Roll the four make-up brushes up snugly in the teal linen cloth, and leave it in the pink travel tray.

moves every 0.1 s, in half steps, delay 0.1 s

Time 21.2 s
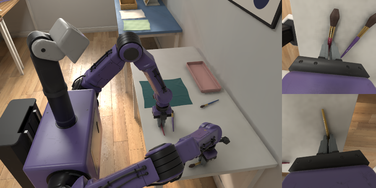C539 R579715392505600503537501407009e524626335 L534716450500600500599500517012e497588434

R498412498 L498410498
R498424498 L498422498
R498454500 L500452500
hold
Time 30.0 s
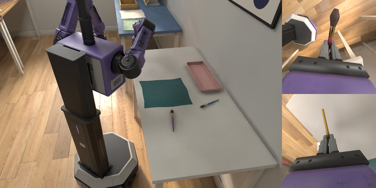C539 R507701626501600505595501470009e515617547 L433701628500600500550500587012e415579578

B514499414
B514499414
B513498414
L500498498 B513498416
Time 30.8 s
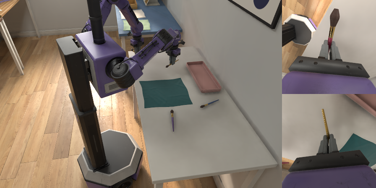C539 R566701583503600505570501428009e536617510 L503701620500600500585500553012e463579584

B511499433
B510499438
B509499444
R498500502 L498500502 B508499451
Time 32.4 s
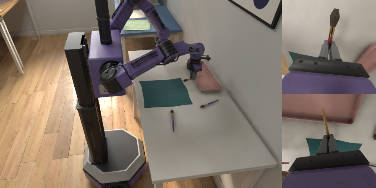C539 R593701538505600503541501409009e538617477 L545701595500600500598500520012e498579574

hold
R482500489500464500500 B500500500
R462502476500428500500
R448502466500400500500
R442502465500392502500
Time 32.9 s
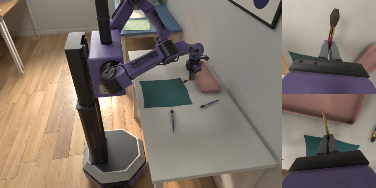C539 R590701537504600504556501417009e539615474 L545701595500600500598500520012e498579574

R439504463500390502500e503472441
R439506463500390502500
R444514466500394502500
R455522473500406502500
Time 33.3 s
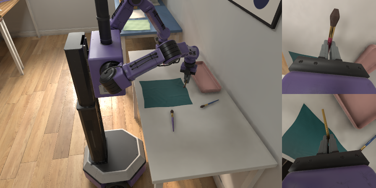C539 R580702531501600506595501468009e539610464 L545701595500600500598500520012e498579574

R471540480500436500500
R484554490
R493562497500490500500
R498558500
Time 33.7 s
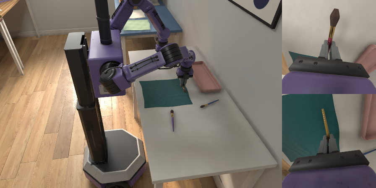C539 R574708527498600506599501511009e541612459 L545701595500600500598500520012e498579574

R500542500
R500524500500500500514
R500510500500500500506
hold
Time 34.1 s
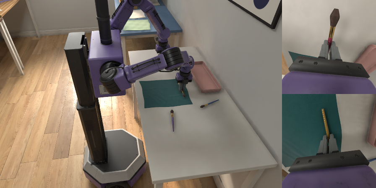C539 R574716527498600506599502512022e543616460 L545701595500600500598500520012e498579574

hold
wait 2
R500492498
R500446498500500500505e487464492
R499398492500500500516e476436477 L503498491
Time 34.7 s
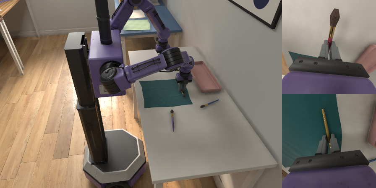C539 R574716527498600505599502512016e543617460 L545701595500600500598500520012e498579574

R485392454500504500500 L515490453500502500500
R465418408498508500508 L528480408500504500500
R453450370496510501500 L538474372
R448464352496512501505 L544474357500506500500e492500449
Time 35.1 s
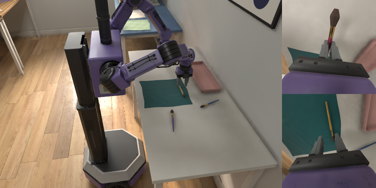C539 R571699518499600505600501509039e538605452 L548699586500600500598500519012e498579570

R445476349494512501500e440448380 L544480357500506500500e499502478
R444484351494512501500e433458383 L545488361e509508492
R444498351494512501500e429470386 L545500363498504498500e526518496
R443508347494512501503 L545510361498506498500e540528498
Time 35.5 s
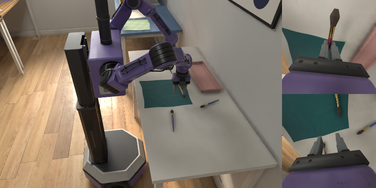C539 R562695492500600503600500502043e529596431 L556696562500600501599500516012e498580563

R445518343494512501500 L544520359e550540494
R446520353494510501500 L544528359500506500500e557550489
R460516399 L540538372e561560486
L535546391498504498500e561564490
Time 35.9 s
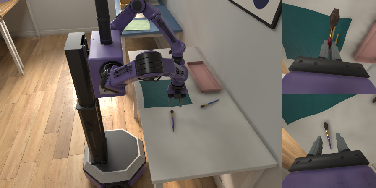C539 R553698467500600501600500495046e515594412 L564699538499600501599501513012e505586561

R492504485 L523558431e555562503
L515566467e546554507
L505568491e535546505
L502560498e527538504
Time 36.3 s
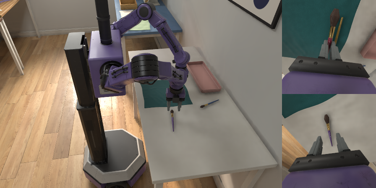C539 R552698463500600500600500495046e511594408 L568709526500600500599500512012e515596560

R498500498500502500500 L498542500e519528505
L500524500500500500514e513518508
L500510502500500500507e507508507
Le503504504
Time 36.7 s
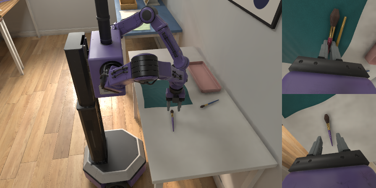C539 R552698463500600500600500494046e511594408 L568716526500600500599500512023e519602561

hold
hold
hold
L500492500
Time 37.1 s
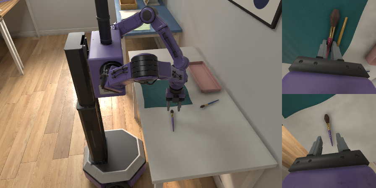C539 R551698463500600500600500494046e511594408 L568716526500600500599500512019e519602561

L500446500500500500504
L497398509500500500510
L489392548
L479418595500500500505
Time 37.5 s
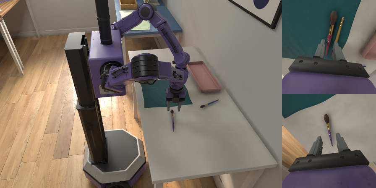C539 R552698463500600500600500494046e511594408 L568706527500600500599500512029e517598563

L473448634
L471462650500500502503
L468472657
L466480657
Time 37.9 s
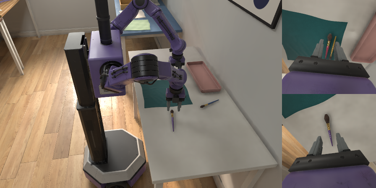C539 R552698463500600500600500494046e511594408 L563696548501600499599500512037e508587577

L465492660
L467500659
L467506661
L468508653502500500505
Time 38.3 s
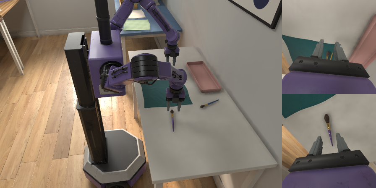C539 R551698463500600500600500494046e511594408 L558695575500600499599500512037e499584594

L475508609
L485504557502500500496
L495502517
hold
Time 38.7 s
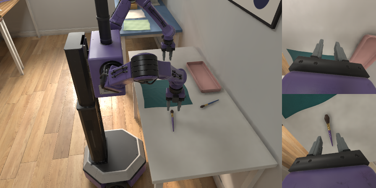C539 R551698463500600500600500494046e511594408 L554696592501600499599499512038e493585605

hold
hold
hold
hold
